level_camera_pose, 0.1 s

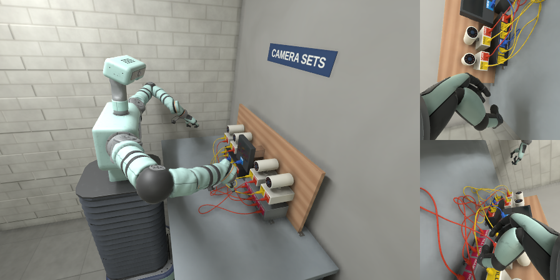R 131 601 662, 43 90 3, -7 0 100, 12, tips 14 22 90, 15 56 92, 5 37 62. L -92 585 1229, 8 88 48, -99 0 17, 11, tips 14 -23 90, 14 -57 91, 6 -36 62. Base. Camera 779, 2 48 87, 100 -5 0
R533650416543590503493500600012t500500500i500500500m500500500 L477646557508588548401500517011t500500500i500500500m500500500 B500500500

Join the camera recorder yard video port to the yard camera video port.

R533649403544590500498501600012i501500500m500500499 L477646557508588548401500517012t500501500
